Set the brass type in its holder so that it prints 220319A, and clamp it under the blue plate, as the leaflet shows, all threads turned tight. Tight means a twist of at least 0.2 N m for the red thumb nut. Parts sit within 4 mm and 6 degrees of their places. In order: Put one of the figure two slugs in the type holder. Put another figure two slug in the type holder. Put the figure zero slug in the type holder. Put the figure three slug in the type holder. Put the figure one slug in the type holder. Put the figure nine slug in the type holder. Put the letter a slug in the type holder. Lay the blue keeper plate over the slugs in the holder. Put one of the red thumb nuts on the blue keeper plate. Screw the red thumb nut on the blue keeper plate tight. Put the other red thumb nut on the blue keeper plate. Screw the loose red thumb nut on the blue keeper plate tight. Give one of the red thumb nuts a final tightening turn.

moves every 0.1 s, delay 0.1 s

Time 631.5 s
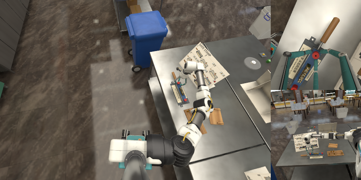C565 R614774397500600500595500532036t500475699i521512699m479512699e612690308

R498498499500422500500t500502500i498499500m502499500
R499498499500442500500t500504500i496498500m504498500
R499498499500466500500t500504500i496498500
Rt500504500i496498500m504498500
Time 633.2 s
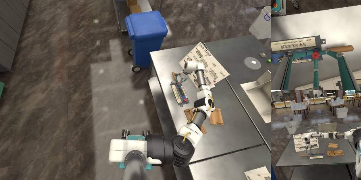C565 R614774397500600500549500587021t500482699i514508699m486510699e612688308

R498498498500577500500
R498498498500580500500i483491494m514488494
R498498499500581500500
R498498499500582500500
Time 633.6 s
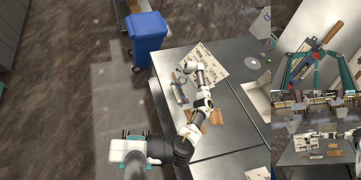C565 R614774397500600500597500525021t500482699i514508699m486510699e612690308

R498498499500582500500
R498498499501582500500e496507501
R498498499501582500500i484491494m514487494
R498498499501582499500
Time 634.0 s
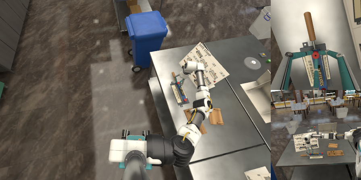C565 R613774397500600500581500441021t500482699i514508699m486510699e611691308

R498498499500582500500
R498498500500582500500
R498498500500582500500e493506503
R498498500500582500500
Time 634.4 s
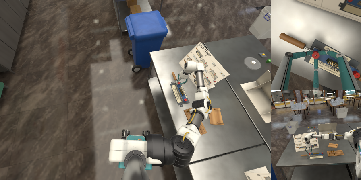C565 R613774397500600500506500400021t500482699i514509699m486509699e610693307

R498498500500582499500
R499498500500582499500
R499498500500582499500i482492493m515487493
R499498499501582500500e493507502
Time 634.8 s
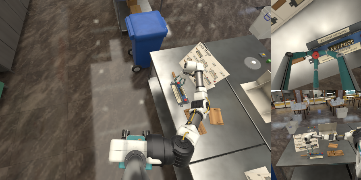C565 R613774397500600500435500424021t500482699i515508699m486509699e609695307

R499498499501582500500
R499498499501582500500
R499498499500582500500
R499498499500582500500
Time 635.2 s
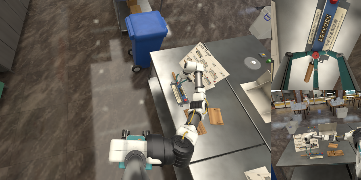C565 R613774397500600500401500513021t500482699i514509699m485508699e607697307

R499498499500581500500
R499498499500581500500e491507503
R499498499500578500500t500509497i487494495m512491495
R499498499500558500500t500503499i496498499m504497499
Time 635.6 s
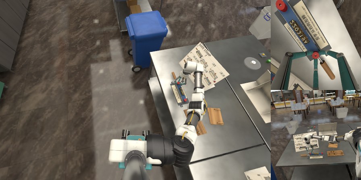C565 R613774397500600500446500584021t500482699i514508699m485508699e606699307

Rt500499500i501500500m499500500
R499498498i501501500m499500500
Rt500499500i501502500m498500500
Rt500498500i502502500m498501500
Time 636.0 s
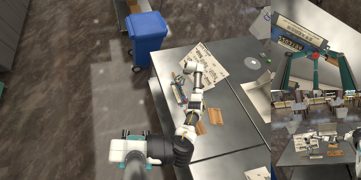C565 R613774398500600500482500598025t500480699i516509699m484509699e604701307

Rt500495500i505503500m495503500
hold
Ri504502500
hold
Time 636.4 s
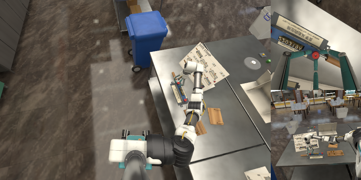C565 R613774397500600500483500599036t500475699i521512699m479512699e604701307

R499498499500496500500
R499498499500476500500t500500501
R499497499500452500500
R499498499500433499500
R499498498500423499500
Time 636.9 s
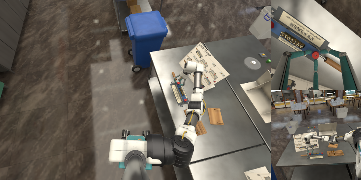C565 R613774397500600500464500593037t500475700i522513699m478512699e605700307

R499498498500420500500
R499498498500419500500e504493502
R499498499500418500500
R499498499500418500500
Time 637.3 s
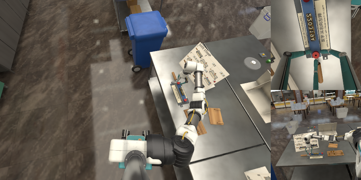C565 R614774397500600500407500536037t500475700i522513699m478512699e607698307

R499498499500418500500
R499498498500418500500
R499498498500418500500
R499498498500418500500
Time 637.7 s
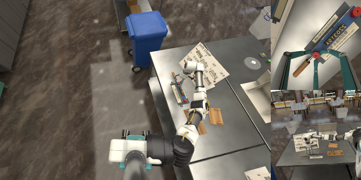C565 R614774397500600500413500451037t500475700i522513699m478512699e608696307

R499498499500418500500e501495502
R499498499500418500500
R499498499500418500500
R499498499500418500500
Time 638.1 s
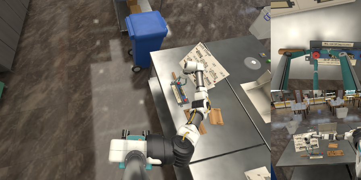C565 R613774397500600500472500404037t500475700i522513699m478512699e610694307

R499498498500418500500
R499498498500418500500
R499498499500418500500
R499498499500418500500
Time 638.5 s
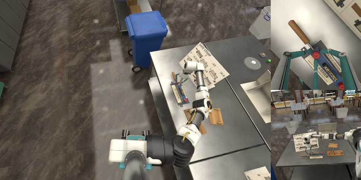C565 R613774397500600500565500424037t500475700i522513699m478512699e611692307

R499499499500418500500e499497502
R499498498500418500500
R499498498500418500500
R499498498500418500500
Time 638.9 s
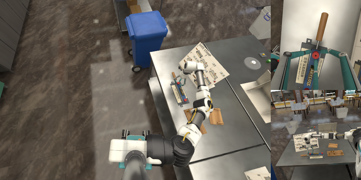C565 R614774397500600500600500491037t500475700i522513699m478512699e611690308

R499498499500418500500
R498498499500422500500t500504500i498499500m502499500
R499499499500442500500t500506500i496498500m504498500
R499498499500466500500t500506500m504498500
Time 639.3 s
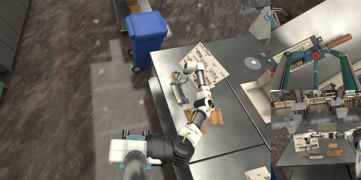C565 R613774397500600500563500578036t500476700i522513699m479512699e612689308

R499498499t500506500i496498500m504498500
Rt500502499i496498500m504498500
Rt500501499i496498500m504498500
Ri496497500m500500501
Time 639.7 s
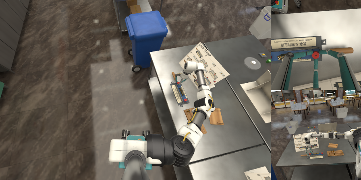C565 R613774397500600500537500593026t500481700i517510699m483510699e613688308

Ri500499500m501500500
Rt500506498i494496498m507496497
Rt500511497i489494496m514492495
hold
Ri489494496m512493496
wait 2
R499498498500524500500
R499498498500549500500e496505502
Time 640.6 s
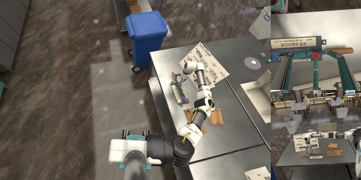C565 R613774397500600500537500593022t500482699i514509699m485508699e613688308

R499498499500569500500
R498498499500578500500
R498498499500580500500
R498498499500582500500t500510497i487494495m511491495
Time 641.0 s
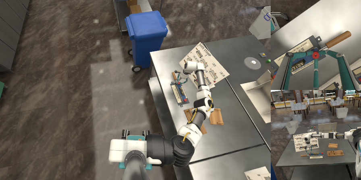C565 R613774397500600500583500556021t500482699i515508699m486509699e612689308

R498498499500582500500t500511497i486493495m513490495
R498498499500582500500t500513496i484492494m515489494e494507501
R498498499500582500500i484491494m516488493
R498498499501582500500
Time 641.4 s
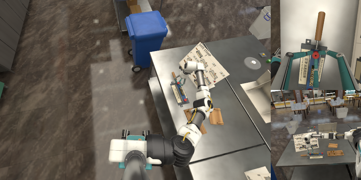C565 R613774397500600500596500472021t500483699i514509699m485509699e611690308

R499498499501582499500i483491493
R498498499500582499500
R498498499500582500500
R498498499500583500500
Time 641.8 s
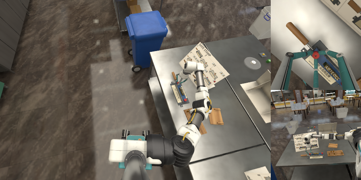C565 R613774397500600500540500408021t500483699i514509699m485509699e610693307

R499498499500583500500
R498498499500583500500e493507502
R499498499500582500500
R499498499500582499500
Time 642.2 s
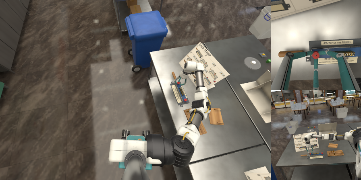C565 R613774397500600500454500411021t500483699i514509699m486509699e609694307

R499498499500582499500
R499498499500582499500
R499498499501582500500
R499498499501582500500e492507502
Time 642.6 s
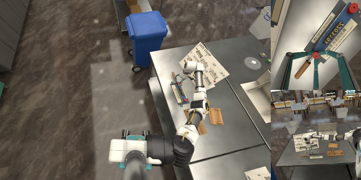C565 R613774397500600500405500468021t500483699i514509699m486509699e608696307

R499498499500582500500
R499498499500583500500
R499498499500583500500
R499498499500578500500t500510497i487494495m512491495
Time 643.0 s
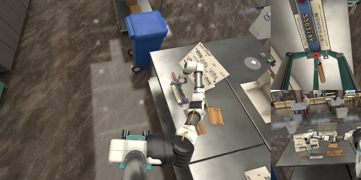C565 R613774397500600500415500553021t500483699i514509699m486509699e606699307

R499498499500558500500t500503499i496498499m504497499
Rt500499500i501500500m500501500
Rt500499500i501501500m499501500
Rt500499500i501502500m498501500
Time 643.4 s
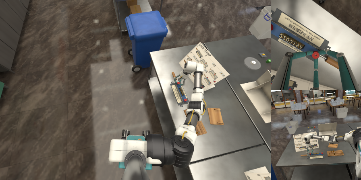C565 R613774397500600500479500598023t500481699i516508699m485509699e605700307

Rt500498500i501502500m498500500
Rt500495500i504503500m495502500
Ri504502500m495502500
Ri503502500
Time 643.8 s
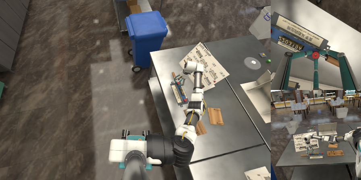C565 R613774397500600500483500599029t500478699i518511699m482511699e605700307

Ri502501500
R499498498500496500500
R499498498500476500500
R499497498500452500500e502496502
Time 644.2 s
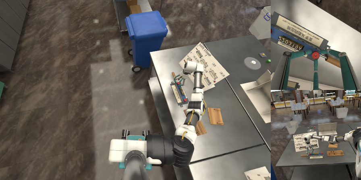C565 R613774397500600500483500598036t500475699i521513699m479512699e605700307

R499497499500433500500
R499497499500423500500
R499497499500420500500
R499498499500419500500
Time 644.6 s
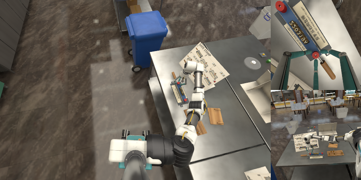C565 R613774397500600500431500572037t500475699i522513699m479512699e606699307

R499498498500418500500
R499498499501418500500
R499498499501418500500e503494501
R499498498500418500500
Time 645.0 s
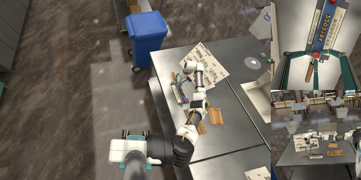C565 R613774397500600500400500493037t500475699i522513699m479512699e608696307

R498498498500418500500
R499498498500418500500
R499498499500418500500
R500498499500418500500
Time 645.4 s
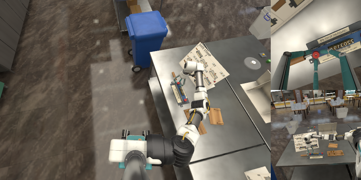C565 R613774397500600500442500418037t500475699i522513699m479512699e609695307

R499498499500418500500
R499499498500418500500e501497501
R499499498500418500500
R498498499500418500500
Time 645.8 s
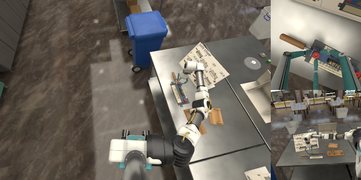C565 R614774397500600500526500404037t500475699i522513699m479512699e610692307

R499498499500418500500
R499498499500418500500
R499498498500418500500
R499498498500418500500
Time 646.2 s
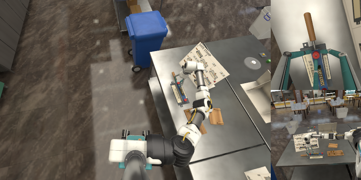C565 R613774397500600500586500449037t500475699i522513699m479512699e611691308

R499498498500418500500
R499498499500418500500
R499498499500418500500e498498504
R499498499500422500500t500502500i498499500m502499500
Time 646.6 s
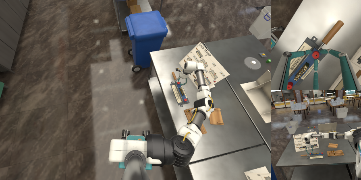C565 R613774397500600500590500544037t500475699i522513699m479512699e612689308

R499499499500442500500t500505500i496498500m504498500
R498499498500466500500m504498500
Rt500504500i496498500m504498500
R499498498t500504500i496498500m504497500
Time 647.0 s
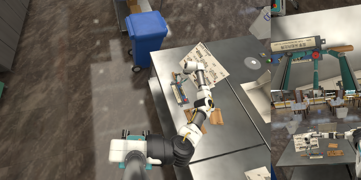C565 R613774398500600500544500590030t500479699i519511699m482511699e612689308

Rt500505500i496497500m504497500
R499498499t500499500i496497500m500499500
Rt500503499i497498499m504497499
Rt500509497i490495496m511494496
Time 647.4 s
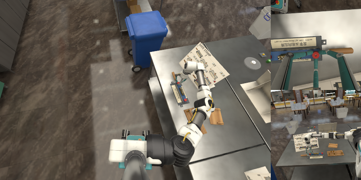C565 R613774397500600500537500593024t500481700i515509700m484509700e613688308

Rt500512496i489494495m514493495
Ri489494496m512493495
Rt500510497
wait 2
R499498499500524500500t500514495i483490493m517489493
R499498499500549500500t500516495i481489492m520487492
R499498499500569500500i480489492
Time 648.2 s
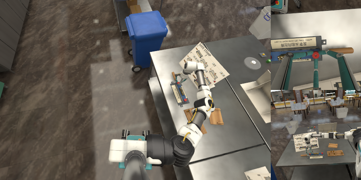C565 R613774397500600500541500591021t500483699i515508699m486509699e612689308

R499498499500578500500
R499498499500580500500i480490492
R498498499500582500500t500518493i477488490m522485490e495506501
R498498499500582500500t500521493i474487489m525484489
